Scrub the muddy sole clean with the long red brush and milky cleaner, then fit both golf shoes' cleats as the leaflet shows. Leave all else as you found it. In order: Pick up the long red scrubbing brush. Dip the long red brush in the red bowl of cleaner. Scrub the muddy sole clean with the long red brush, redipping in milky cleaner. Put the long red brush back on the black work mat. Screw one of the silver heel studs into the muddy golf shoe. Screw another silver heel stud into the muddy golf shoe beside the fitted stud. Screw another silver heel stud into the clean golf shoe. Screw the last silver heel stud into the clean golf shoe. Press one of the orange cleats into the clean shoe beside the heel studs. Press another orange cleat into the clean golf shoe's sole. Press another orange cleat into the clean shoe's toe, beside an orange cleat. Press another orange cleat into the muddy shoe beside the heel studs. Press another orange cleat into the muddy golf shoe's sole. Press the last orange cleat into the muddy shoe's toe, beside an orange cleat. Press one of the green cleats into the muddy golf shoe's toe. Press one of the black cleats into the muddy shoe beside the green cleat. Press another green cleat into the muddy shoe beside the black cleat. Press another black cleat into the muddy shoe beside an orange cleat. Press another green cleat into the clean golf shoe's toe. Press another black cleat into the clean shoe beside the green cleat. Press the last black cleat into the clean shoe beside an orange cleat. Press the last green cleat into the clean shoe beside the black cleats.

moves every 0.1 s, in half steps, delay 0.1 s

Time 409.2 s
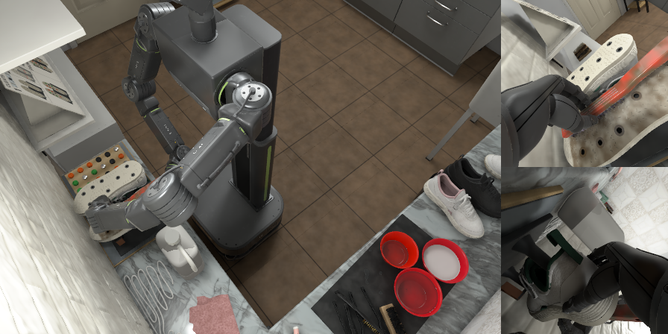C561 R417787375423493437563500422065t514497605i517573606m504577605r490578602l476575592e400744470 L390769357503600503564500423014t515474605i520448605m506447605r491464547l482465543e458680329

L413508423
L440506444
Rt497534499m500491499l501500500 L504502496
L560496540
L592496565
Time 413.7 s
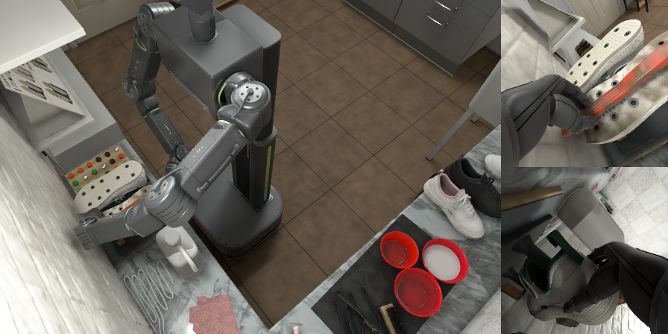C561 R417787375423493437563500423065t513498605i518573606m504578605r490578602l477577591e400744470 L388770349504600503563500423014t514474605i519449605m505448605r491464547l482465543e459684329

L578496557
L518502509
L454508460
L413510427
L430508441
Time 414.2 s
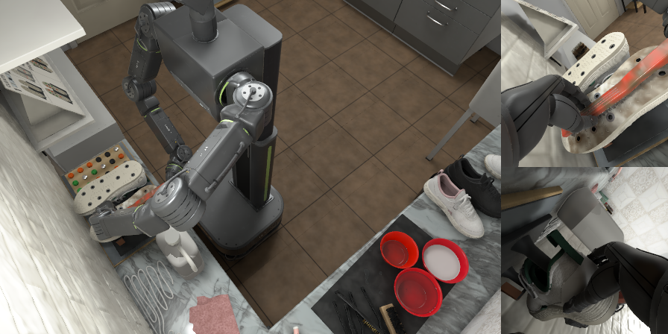C561 R417787375423493437563500423065t513498605i518573606m504578605r490578602l477577591e400744470 L390770350504600503563500422014t515475605i519449605m505448605r491464547l482465543e460683329

L492502492
L554498542
L593496573
L578498559
L516502509
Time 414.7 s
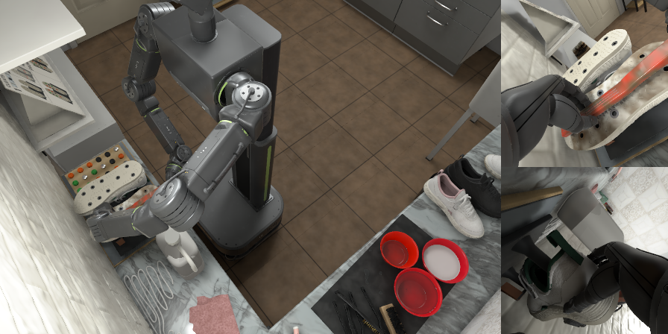C561 R417787375423493437563500423065t513498605i518573606m504578605r490578602l477577591e400744470 L396770354504600503563500423014t514474605i519449605m505448605r491464547l482465543e464679326

L454506460
L415510427
R498500500 L432508443t499476491
L494502492
Rt501532500i499483499m500490500r500495500 L556498542
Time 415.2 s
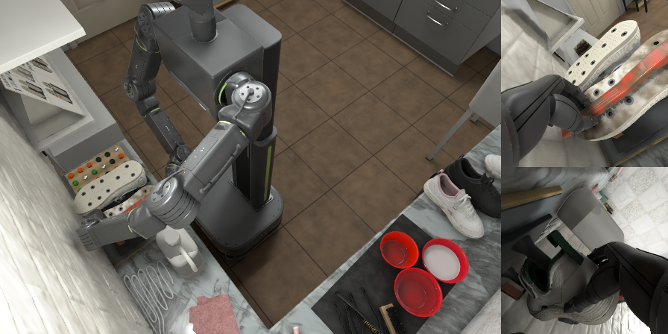C561 R417787375423493437563500423065t512498605i518573606m504578605r490578602l477577591e400744470 L387771346504600503563500422014t514475605i519449605m505448605r491464547l482465543e459686330

L593496571
L576496557
L516502509
L454508460
L415510427
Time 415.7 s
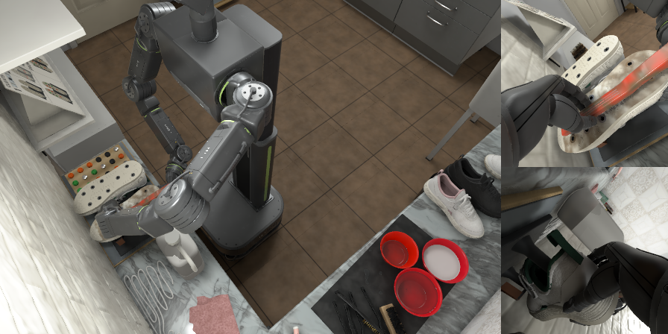C561 R417787375423493437563500423065t513498605i517574606m504578606r489578602l477577591e400744470 L395770352504600503563500423014t514474605i519449605m505448605r491464547l482465543e464681326

L432508441
L494502490
L556498542
L593496573
L578498559
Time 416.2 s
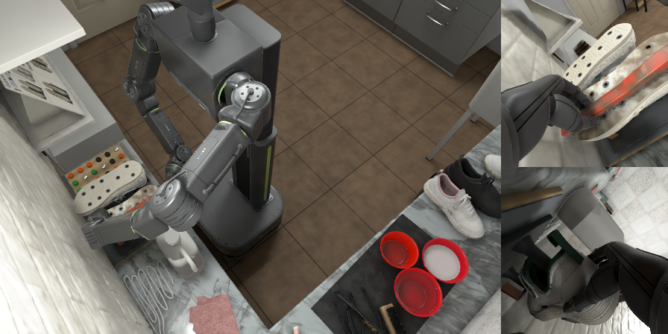C561 R417787375423493437563500423065t513498605i517574606m504578606r489579602l477577591e400744470 L394770350504600503563500423014t513474605i519449605m505447605r491464547l482465543e464682326

L516502509
L452506460
L413510429
L432508443
L494502492
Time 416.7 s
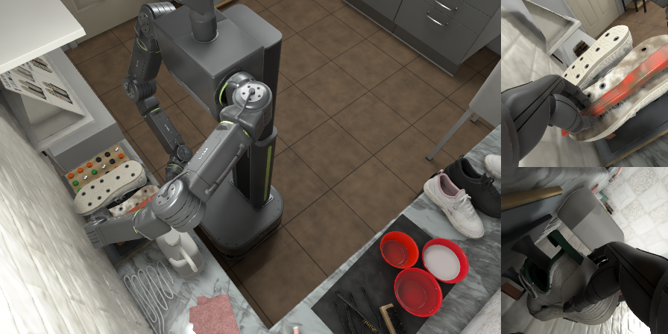C561 R417787375423493437563500423065t512498605i517574606m504578606r489579602l477577591e400744470 L388771345504600503563500422014t514474605i519449605m505447605r491464547l482465543e460686329

L539498529
Rt501530500r501494501l499500500 L545498534
hold
hold
hold
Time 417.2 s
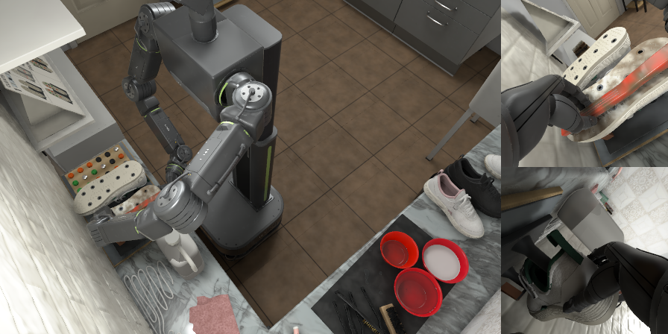C561 R417787375423493437563500423065t513498605i517573606m504578606r490578603l476577591e400744470 L393770349504600503563500423014t513474605i519449605m505447605r491464547l482465543e464683326

hold
L506502506
L535500527
L562498550
Rr500495500l501500500 L537500527
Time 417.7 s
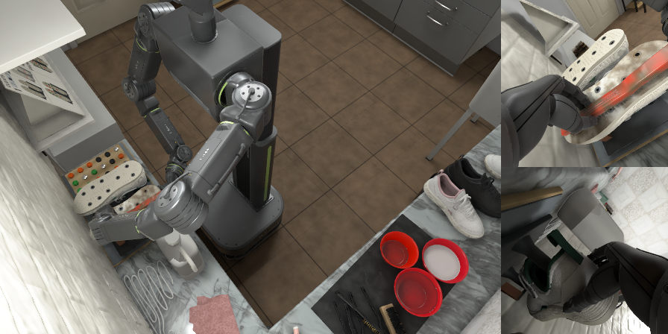C561 R417787375423493437563500423065t513498605i517573606m504578606r490578603l476577591e400744470 L397770352504600503563500423014t513474605i519449605m505447605r491464547l482465543e466680325

L483504483
L432508439t502476490m500512494
L413510425
L461506465
L525500519500498500500
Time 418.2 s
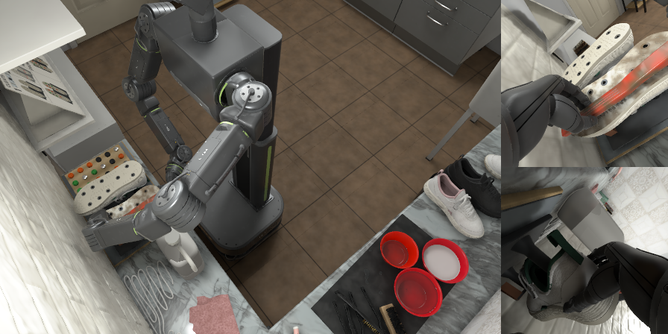C561 R417787375423493437563500423065t512498605i517573606m504578606r490579602l477577591e400744470 L389771344505600504563500422014t515475605i519449605m506448605r491464547l482465543e461686329

L578496561
L595494574
L549498536
L483504483
L430508439
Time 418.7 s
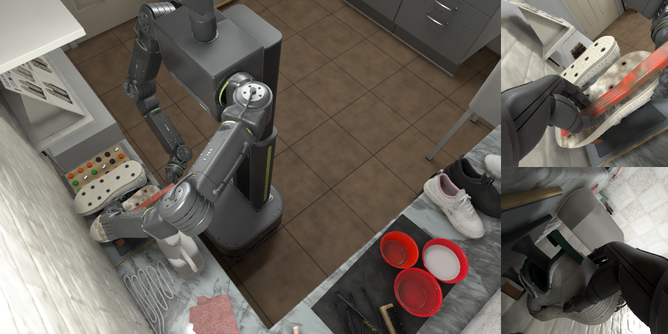C561 R417787375423493437563501423065t513498605i517573606m504578606r490578602l477577591e400744470 L399770352504600503564500423014t515475605i519449605m506448605r491464547l482465543e467680324

L413510425
L461506465
L525500521
L576496563i499511496m499510495
L595496574
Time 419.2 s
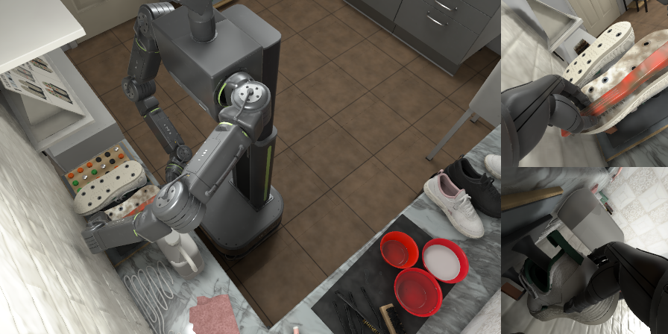C561 R417787375423493437564500423065t512498605i517573606m504578606r490579602l477577591e400744470 L394770348504600503564500423014t514475605i519449605m506448605r491464547l482465543e465683326

L549498536
L483504483
Rt502530500l499500500 L430508441
L413510427
L461506465
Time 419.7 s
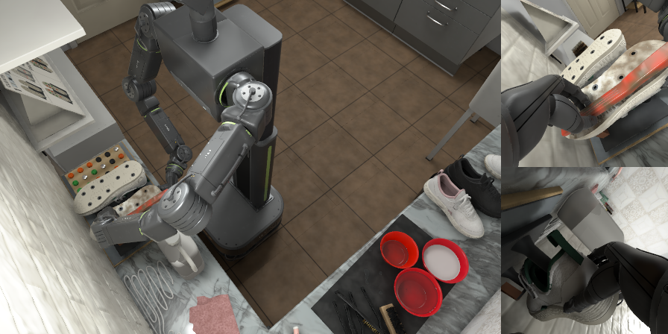C561 R417787375423493437563501423065t513498605i517573606m504578606r490578602l476577591e400744470 L392771345505600504564500423014t515474605i519449605m506447605r491464547l482465543e463685327

L525500517
L578496559
L597496572
L549498536
L483504485
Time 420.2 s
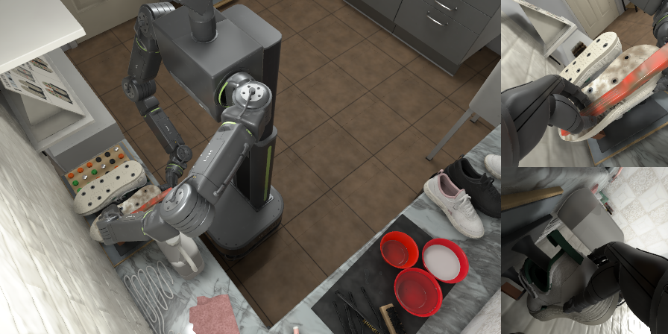C561 R417787375423493437563501423065t513498605i517573606m504577606r490578602l476577591e400744470 L402770352504600503564500423014t514474604i519449605m506447605r491464547l482465543e469680323

L428508441
Rl501499500 L411510429
L459506468
L523500521
L576496561
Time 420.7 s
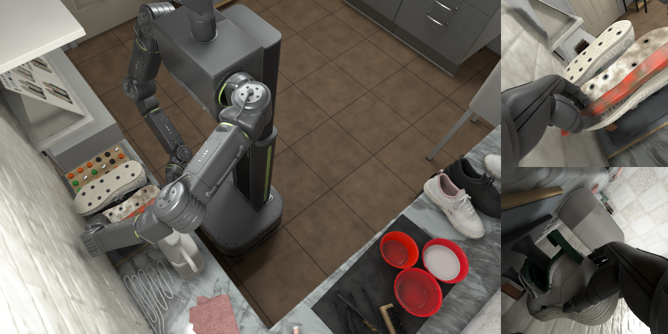C561 R417787375423493437563501423065t513497605i517573606m504577606r490578602l477576591e400744470 L392771344505600504564500423014t514474604i519449605m506447605r491464547l482465543e464686327

L593496577
L547498538
L481504487
L428508441
L409510427
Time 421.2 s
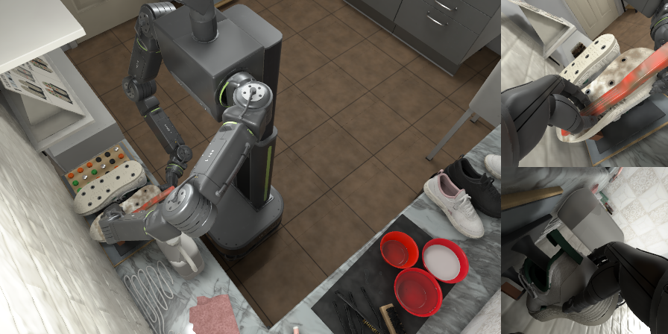C561 R417787375423493437563501423065t514497605i517573606m504577606r490578602l477575592e400744470 L397770348504600503564500423014t515474604i519448605m506447605r491464547l482465543e467683325

L457506468
Rt500531500 L523502521
L576496563
L595494576
L547498538
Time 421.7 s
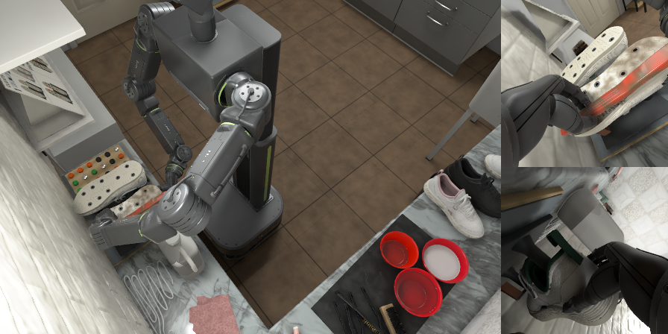C561 R417787375423493437563501423065t514497605i517573606m504577606r490578602l477576592e400744470 L399770350504600503564500423014t514474604i519448605m506447605r491464547l482465543e468681323

L481504485
L426508441
L409510427
L459506468
Rt499531500l499500500 L525502521
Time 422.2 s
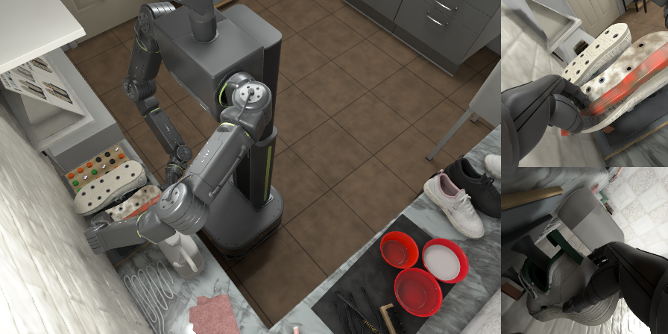C561 R417787375423493437563501423065t513497605i517573606m504577606r490578602l477576591e400744470 L390771343505600504564500423014t515474604i519448605m506447604r491464547l482465543e463687328

L576496563
L593494577
L547498538
L486502489
L457506468
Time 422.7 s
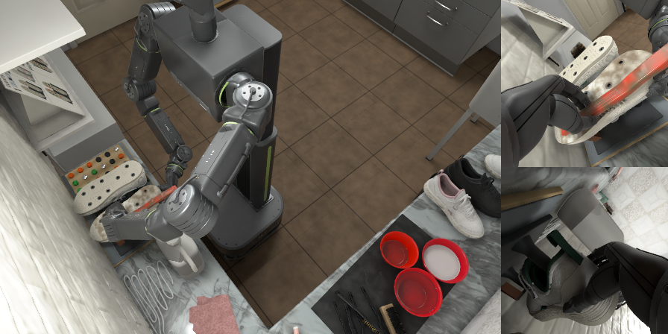C561 R417787375423493437563501423065t513497605i517573606m504577606r490578602l476576592e400744470 L401770351504600503564500423014t514474604i519448605m506447605r491464547l482465543e469681323

L465504475
hold
hold
L502502500
Rl501500500
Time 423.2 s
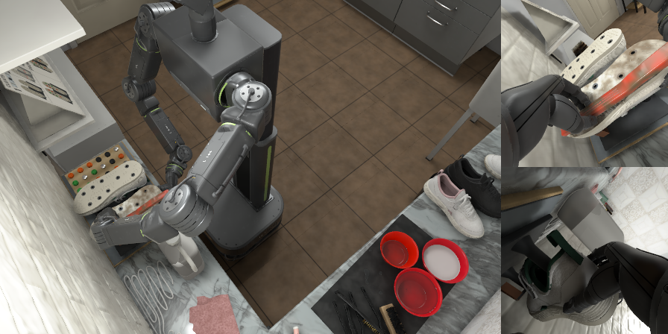C561 R417787375423493437563500423065t513497605i517573606m504577606r490578602l476576592e400744470 L396770348504600504564500423014t514474604i519448605m506447605r491464547l482465543e467683325

Rt500517502i500491500m500495500r500497500 L500488500
Rt500502500i500499500m500499500r500499500l500499500 L500460500
Rt500499500i500501500m500501500r500501500l499501500 L504432498502498504500
Rt499499500i500502500m500502500r500502500 L512410494506492510500
Rt499499500i500502500m500502500r500503500l500502499 L526408491511484516500
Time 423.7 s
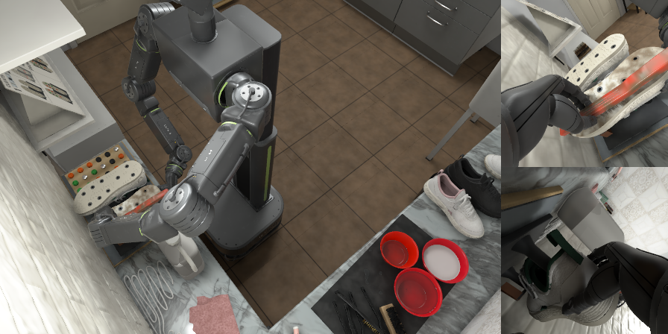C561 R417787375423493437563500423070t513494605i517575606m504579606r489579602l476577591e400744470 L397761347502600505565502424014t514474604i519448605m506447604r491464547l482465543e470677322

Rt499499500i500502500m500503500r500503500l500503499 L536414487515478521500
Rt500492497i500512499m500512500r500507500l500509496 L543424484517472525500
Rt500484492i500519495m500516496r500514497l500516491 L547430482519470529500
R512500510t498483491i500518494m500515495r500514496l501513492 L549432482519470529500
R535502529t499491495i500510495r500511496 L549432484519470529500
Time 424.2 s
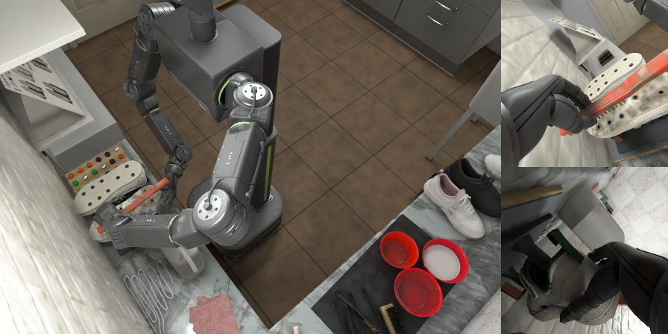C561 R417787375423493437563500423080t513481599i517591603m504594603r489593600l476589585e400744470 L404745343482597514576523439014t514474604i519448605m506447604r491464547l482465543e493672316

R562504554t500500499i501508496 L548436486519472527500
R585506575t502503502l500504497 L542444488517474525500
R581490585502500498500r500501499 L532456491513480520500
R549454584504498494500 L518474495
R507418580506498492500t500501500l499503498e453468580
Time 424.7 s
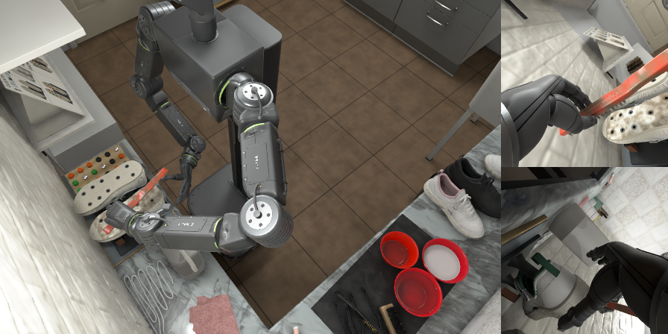C561 R431785389423495437563500423080t514481599i518596601m504598601r489598598l477592582e405746479 L412734341463591519580542456014t514474604i519448605m506447604r491464547l482465543e513675316

R473394573508496488500t499501500l499503498e427448585
R450384566510496488500i500503498e419434585
R438382560510496488500t499500500i500503498e419420583
R424386555510496488500i500503498
R408396546511498484500
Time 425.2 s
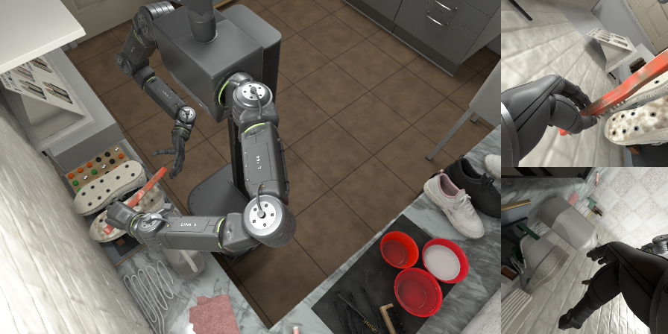C561 R422763402425508434566500425080t513482599i518596601m504598601r489598597l476595580e389732497 L411734341463591520580542456014t514474604i519448605m506447604r491464547l482465543e513675316

R391410536513500483500
R379424527515500481500
R373434521515500481500
R371438517515500481500
R369440517515500481500
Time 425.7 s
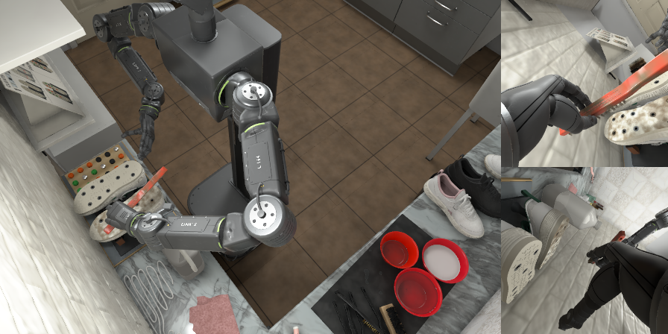C561 R397748408428526436567500425080t512482599i518596601m504598601r489598597l476595580e376706511 L411734341463591520580542456014t514474604i519448605m506447604r491464547l482465543e513675316

R369442517515500481500
R375444517515502483500
R391450516513502485500
R416460511510502488500
R452476508 Lt502476491i499512495m499511496
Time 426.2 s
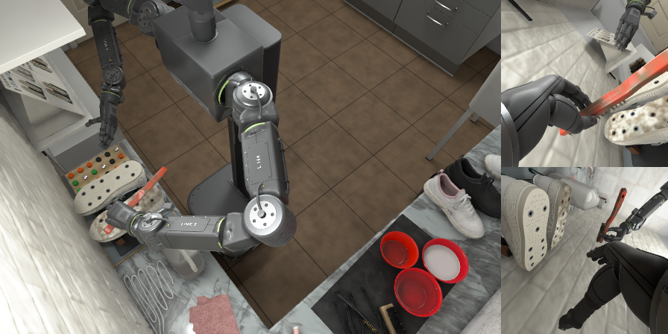C561 R372738411432541440566500425080t512482599i518596601m504598601r489598597l476595580e375685521 L411734341463591520580542456014t514474604i519448605m506447604r491464547l482465543e513675316

hold
hold
hold
hold
B499502505
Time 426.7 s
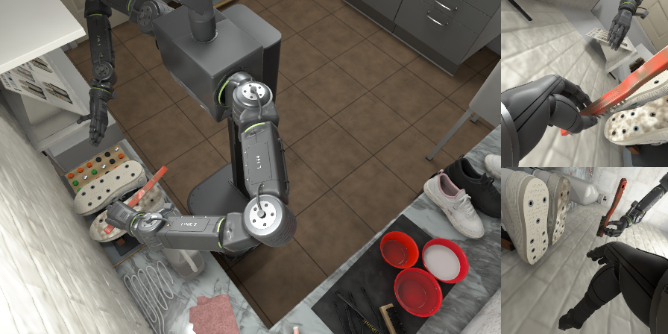C561 R369736412432542440566499425080t512482599i518596601m504598601r489598597l476595580e376684521 L412734341463591520580542456014t515474605i520449605m505447605r491464547l482465543e513675316

B496507513
B493513523
B490518533
B487523543
B484528552
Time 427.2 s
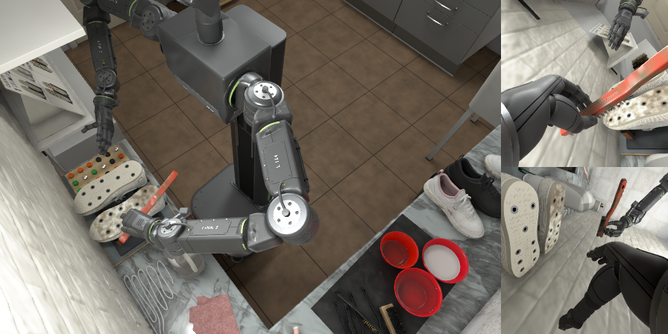C561 R380737399438542434573499432080t512482599i518596601m504598601r489598597l476595580e377684508 L429734332461591516583542464014t515474605i520449605m505447605r491464547l482465543e533675317

B481532560
B479535567
L504498502500500502500 B477538572
B475540577
B474542580
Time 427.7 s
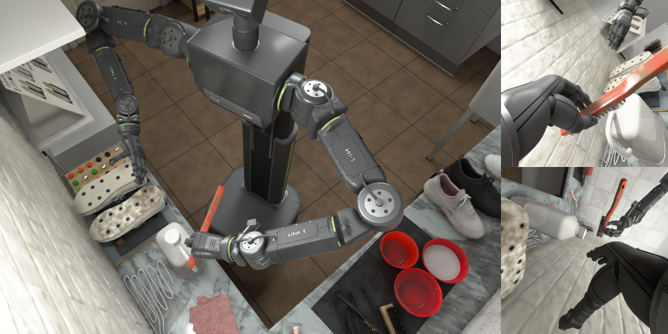C561 R416737370456543421587499451080t512482599i518596601m504598601r489598597l476595580e385684476 L479734317458591506590542486014t515474605i520449605m505447605r491464547l482465543e584675328

B473543582
L502498504 B473543583
B473543583
B474542581
B475541577
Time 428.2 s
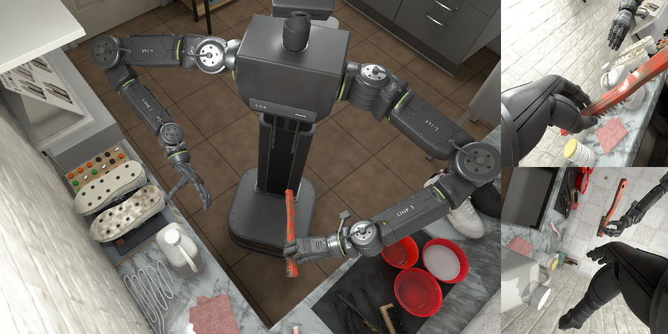C561 R467736348482542411598500480080t512482599i518596601m504598601r489598597l476595580e406684440 L543734317458590493589543513014t515474605i520449605m505447605r491464547l482465543e640675359

B477538573
B479535567
B481532561
B484528553
B487523544
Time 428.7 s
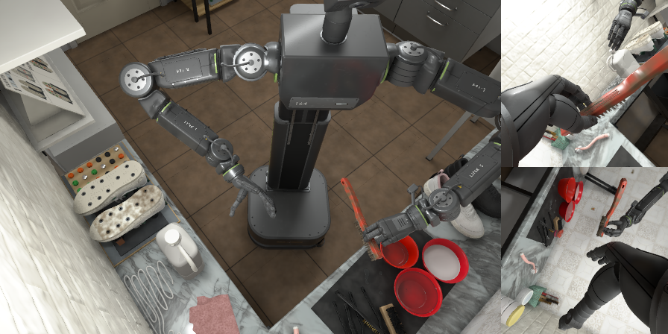C561 R510736342503542409600500503080t512482599i518596601m504598601r489598597l476595580e429684417 L592734330460590484584543534014t515474605i520449605m505447605r491464547l482465543e675676393

B489518534
B492513524
B496508514
hold
hold
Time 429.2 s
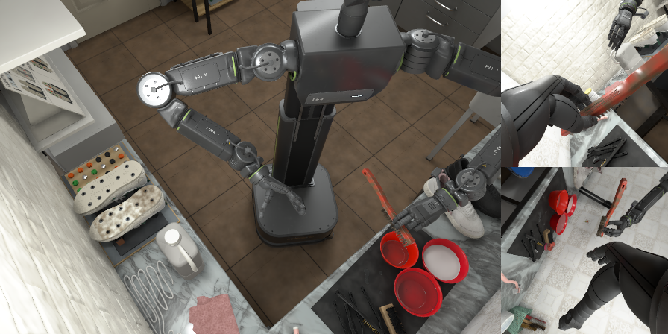C561 R525736343510542410599500511080t512482599i518596601m504598601r489598597l476595580e438684411 L607734337462590480581543540014t515474605i520449605m505447605r491464547l482465543e685676406

hold
hold
hold
hold
hold
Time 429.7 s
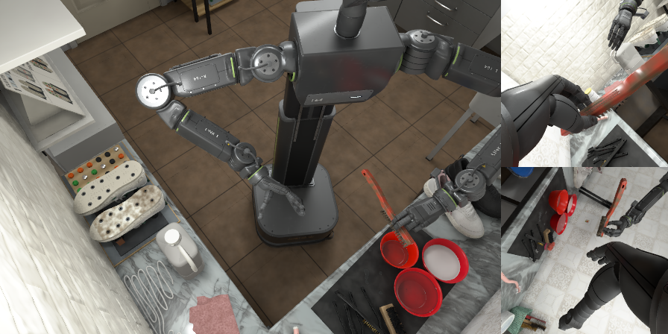C561 R524736343510542410599499511080t512482599i518596601m504598601r489598597l476595580e438684411 L606734337462590481581543540014t515474605i520449605m505447605r491464547l482465543e685675406

hold
hold
L512506502504492502500
L524516499508482506500
L540526498512470510500
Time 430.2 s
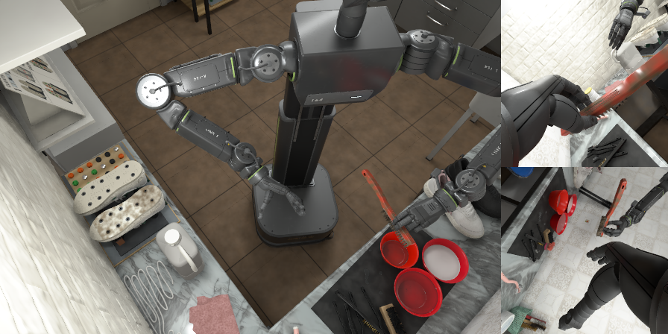C561 R524736342510542410599499511080t512482599i518596601m504598601r489598597l476595580e438684411 L608735337462590481579543544014t515474605i520449605m505447605r491464547l482465543e686676407

L550532496514462511500
L556536496516460511500
L556538494517458513500
L556538494519458513500
L556538496519458513500
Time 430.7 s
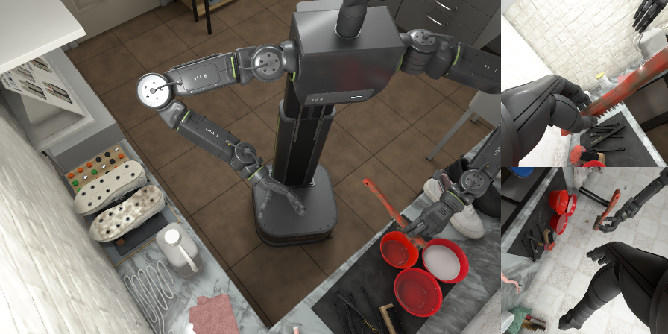C561 R524736343510542410599499511080t512482599i518596601m504598601r489598597l476595580e438684411 L619742335459589480559542569014t515474605i520449605m505447605r491464547l482465543e688680413

L556536496518458511500
L556538496516458511500
L554538496516458511500
L556538496516458511500
L556536494519456513500
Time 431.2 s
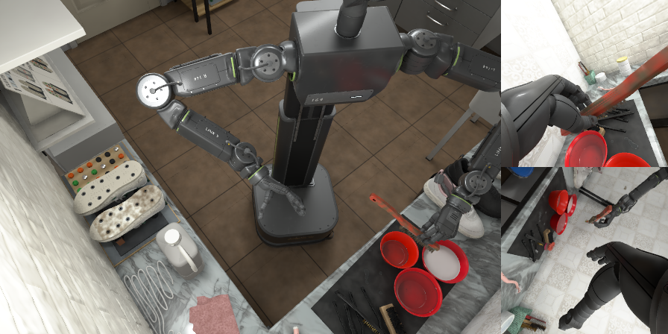C561 R524736343510542410599499511080t512482599i518596601m504598601r489598597l476595580e438684411 L630751333457588479531536588014t515474605i520449605m505447605r491464547l482465543e689684418

L556536494519456513500
L554538494519458513500
L554538496516458511500
L554538496516458511500
L556536496516458511500
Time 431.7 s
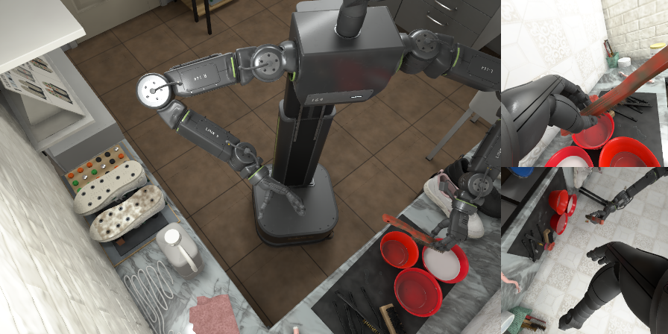C561 R524736343510542410599499511080t512482599i518596601m504598601r489598597l476595580e438684411 L642759332456587477499525597014t515474605i520449605m505447605r491464547l482465543e690688421

L556536494518458511500
L554536494518458511500
L554536494516458511500
L554538496517458513500
L554538496517458513500
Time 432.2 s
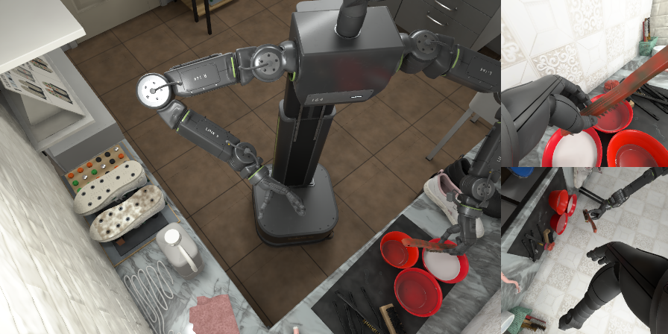C561 R524736343510542410599499511080t512482599i518596601m504598601r489598597l476595580e438684411 L654767330455586475467511594014t515474605i520449605m505447605r491464547l482465543e689689420

L550540496518458511500e493502480
L546542496518458511500e491506474
L538548497516464509500e487514470
L530562497510474506500e483532477
L522574499e479548479
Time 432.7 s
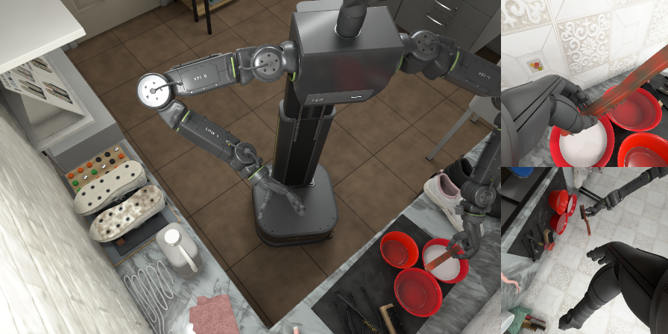C561 R524736343510542410599499511080t512482599i518596601m504598601r489598597l476595580e438684411 L663777329455585473443496582014t515474605i520449605m505447605r491464547l482465543e687692416

L512584502
L504586502
L500576502
L498560504
L496534510
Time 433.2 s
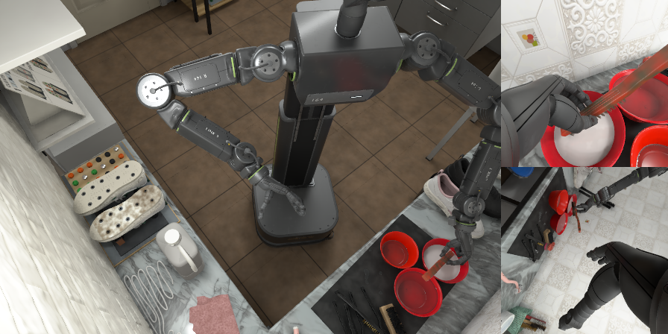C561 R524736343510542410599499511080t512482599i518596601m504598601r489598597l476595580e438684411 L665794328455585472441495581014t515474605i520449605m505447605r491464547l482465543e682705413

L493514514
hold
L496498506
L502500498
L508500492
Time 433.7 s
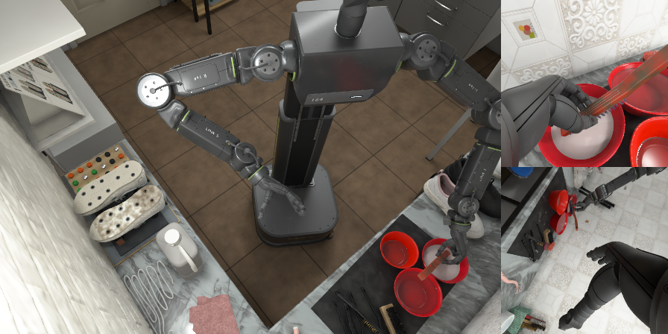C561 R524736343510542410599499511080t512482599i518596601m504598601r489598597l476595580e438684411 L664796330456585472441496580014t515474605i520449605m505447605r491464547l482465543e681707414

L509498486
L509498486
L506496490
hold
L498498506
